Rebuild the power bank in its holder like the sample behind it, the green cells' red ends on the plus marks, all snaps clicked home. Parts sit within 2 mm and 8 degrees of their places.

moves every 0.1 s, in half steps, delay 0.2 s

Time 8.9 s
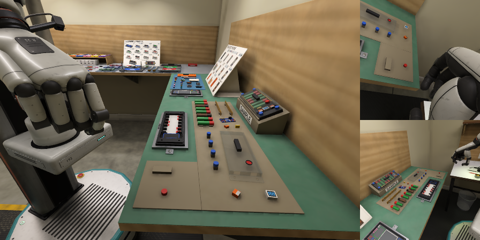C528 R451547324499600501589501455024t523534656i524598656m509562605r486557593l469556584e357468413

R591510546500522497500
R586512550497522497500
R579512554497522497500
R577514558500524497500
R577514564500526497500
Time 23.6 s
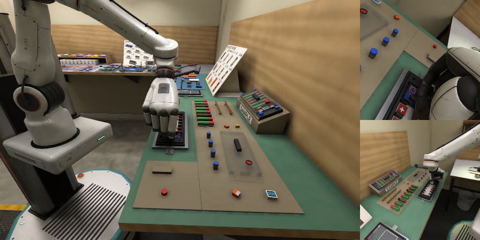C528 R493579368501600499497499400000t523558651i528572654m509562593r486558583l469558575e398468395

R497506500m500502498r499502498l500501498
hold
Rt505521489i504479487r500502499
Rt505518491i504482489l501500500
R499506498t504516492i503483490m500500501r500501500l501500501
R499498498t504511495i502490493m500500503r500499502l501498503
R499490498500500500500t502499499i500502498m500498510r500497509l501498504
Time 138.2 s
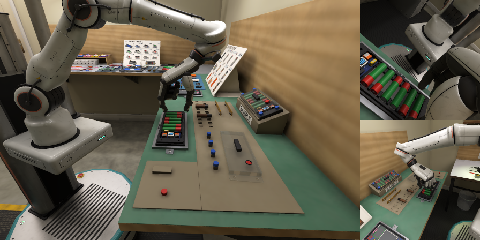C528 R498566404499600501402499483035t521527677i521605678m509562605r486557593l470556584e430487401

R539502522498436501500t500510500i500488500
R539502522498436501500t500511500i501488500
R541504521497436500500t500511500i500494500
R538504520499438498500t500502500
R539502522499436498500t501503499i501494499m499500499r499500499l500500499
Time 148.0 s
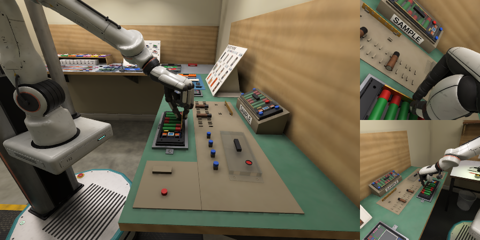C528 R502570392512599489599487489000t521555677i523577679m509563594r486559584l469558576e370465394

Rt500494500i499507500m500500502r500499502l500499501
Rt500493500m500500503r500499503l501498504
Rt500494500i499504500m500502505r500501505l501498505
Rt500495500m500501505r500501505l501499505
R502502496m500500503r500500503l501499504
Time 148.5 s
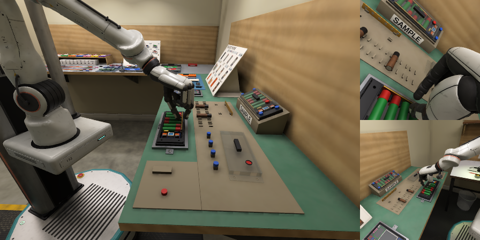C528 R502570392512599489599487489003t521549676i523583679m509563597r486558586l469557579e370465394

R502492496t501498500m500500503r500500503
R504482499m500500503r500499502l500500502
R520482512t500503500r500499502
R542492525503498500500m500499502
R564498543504496499500t500503500r500499502
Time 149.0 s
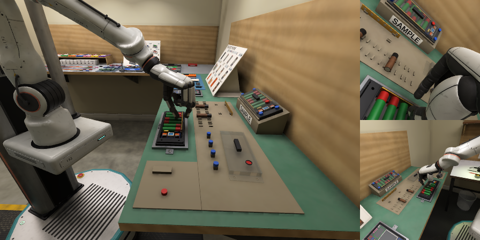C528 R503568392512599489599487489007t522545676i522584679m509564602r486559592l470555584e369465394

R578500552504496499500t500502500m500499501l501500500
R588502559504496499500m500499501
R588502559506496498500m500499501
R588500559506496495500
R586500556506496495500
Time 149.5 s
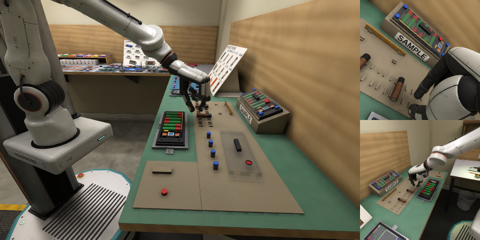C528 R522567406512599492599488492002t522549676i522584679m509562605r486557594l470556584e390467396

R586502556505496496500
R588502559505496496500
R588500559506496495500
R583502556507496496500
R570506543
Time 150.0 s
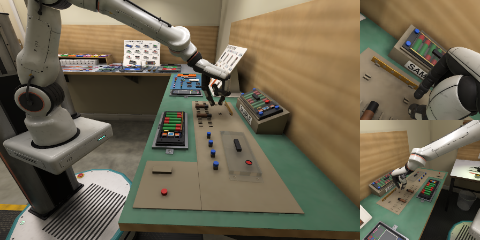C528 R546567424513599496599487495002t522549676i522584679m509562605r486557594l470556584e411474402

R553510532505498496500
R530506517
hold
hold
hold
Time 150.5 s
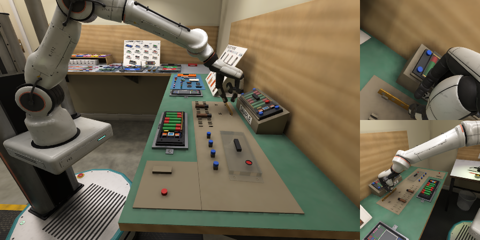C528 R559568434514599500599486496002t522549676i522584679m509562605r486557594l470556584e421480405

R502522496
R502540496499500498500
R502546496
R502534499
R502520499
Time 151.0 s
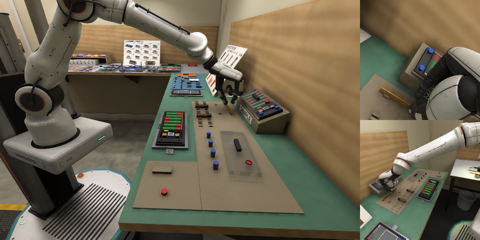C528 R559572433515599500599485496002t522549676i522584679m509562605r486557594l470556584e422481405

hold
hold
Rt500502500i501496499
Rt500504500i501494499
Ri501494500
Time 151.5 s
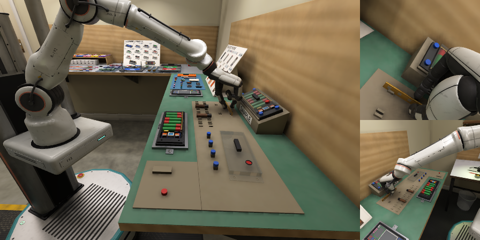C528 R559576433516599499599484496002t521550676i522583679m509562605r486557594l470556584e423482406

Rt500504500
Rt500504500i500496500
Ri500496500
Rt500499500i500499500
Rt500503499i501496498m500500499r500500498l500500499
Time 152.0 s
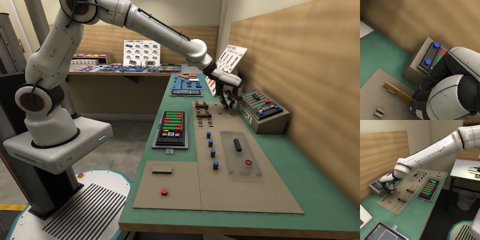C528 R559576433516599499599484496000t522555677i523577679m509562605r486557594l470556584e423482406

R502502496t500504499i501495498m500499495r500500496l500500496
R502494496t500506498r500500496l501500496
R500482497m500500495r500500496l501501496
R500464497m500500495r500500496l501501496
R494452492t500504499r500500496
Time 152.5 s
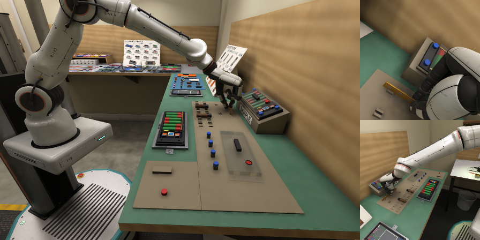C528 R559574433515599499599484496000t522556676i523576678m509561600r486557590l470556580e422481405

R464462475i501495498m500501496r500501497l500501497
R430484460
R414496450r499502498
R408500446
R410504448
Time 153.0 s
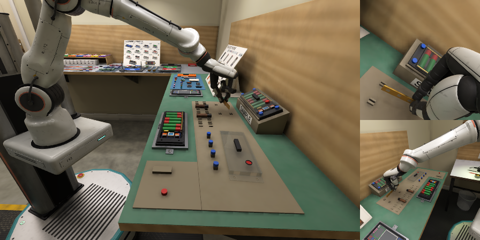C528 R549566427516599499599484496000t521555676i524575678m509563595r486558585l470558576e413475403

R410506448
R408506446
R404504445
R410504448
R408504446
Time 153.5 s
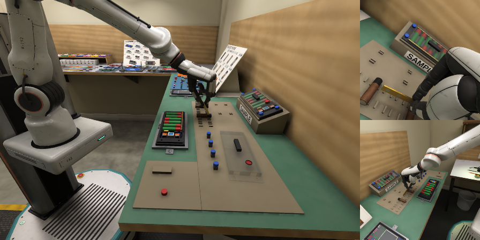C528 R522566412517599500598483496000t521555676i524575678m509563595r486559584l469558576e385466395

R410504448
R405504446
R410506448
R412506448
R429508455
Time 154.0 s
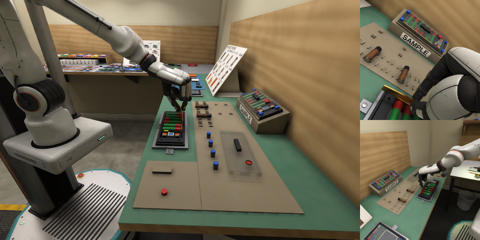C528 R496566399517599500598483496000t521555676i524575678m509563595r486559584l469558576e359466394

R445510462500500503500
R471510478
Rt501505499i500496499r500501499
hold
R502504493500500503500
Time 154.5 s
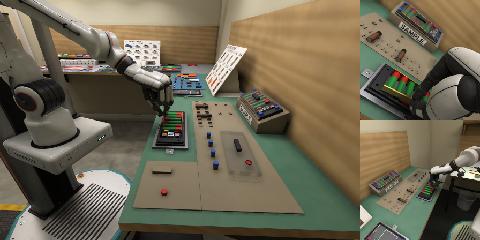C528 R484567393517599500598483496000t521555676i524575678m509563595r486559584l469558576e347468396

hold
hold
hold
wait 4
R501506494500506503500
R502506496497512505500
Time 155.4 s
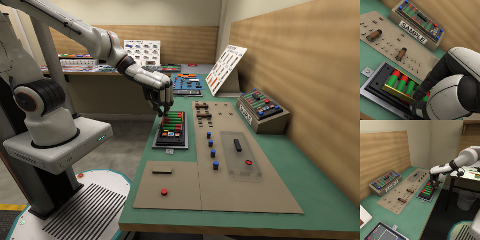C528 R484567392516599500599484496000t521556676i523576678m509563594r486559584l469558576e348468396

R505506496495514507500
R503506497491510505500
R503506497487504503500
R504506499487502500500
R506508498494500499500
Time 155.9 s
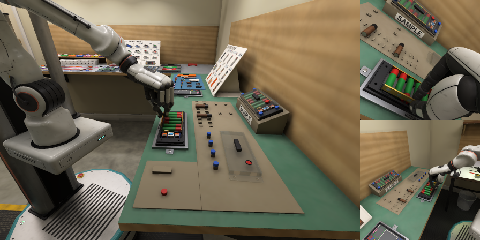C528 R484568392511599493599488488000t521556676i523576678m509563594r486559584l469558576e350467394

R503512497
R502512496
hold
hold
hold
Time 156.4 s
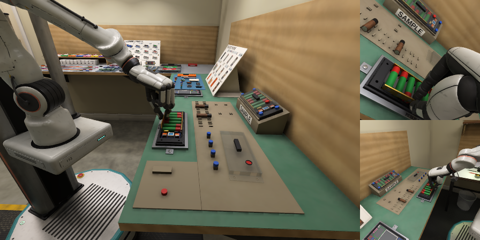C528 R485570392511599489599488488000t521556676i523576678m509563594r486559584l469558576e352467393

hold
hold
R500502497
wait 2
Rt501503499
Rt500501500i500498500
Rt500499500i500501500
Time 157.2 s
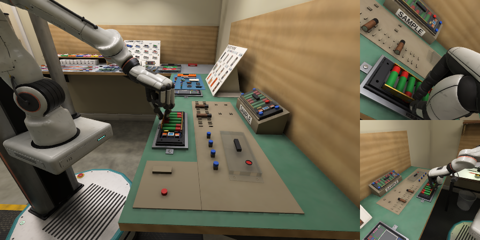C528 R485570392511599489599488488000t521556676i523576678m509563594r486559584l469558576e351467393

Rt500499500i500501500
Rt500499500i500502500
Rt500498500i499503500
Rt500496500i499505500m500500501r500500501
Rt500496500i499506500m500500503r500499503l500499502
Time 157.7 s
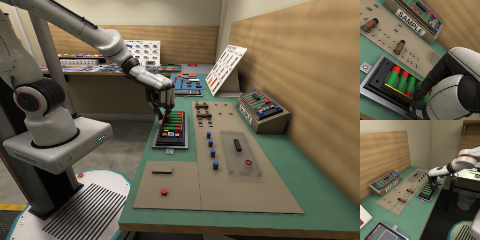C528 R485570392511599489599488488000t521554677i523578679m509563594r486559584l469558576e351467393

Rr500501505l500500504
Rm500500503r500501505l500500504
Rt500499500i500501500m500500503r500501504l500500504
Rm500500503r500500503
R500500497m500500503r500499502l500500502
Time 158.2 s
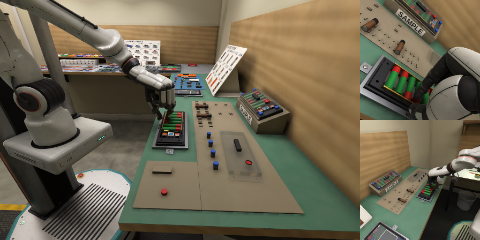C528 R485570392511599489599488488002t521550677i522583679m509563599r486560590l469557581e351467393

R500488497m500500503r500499502l501499502
R500472497m499500503
R502474496m499500503r500499501
Rr500499501l501499501
Rm500499502r500499501
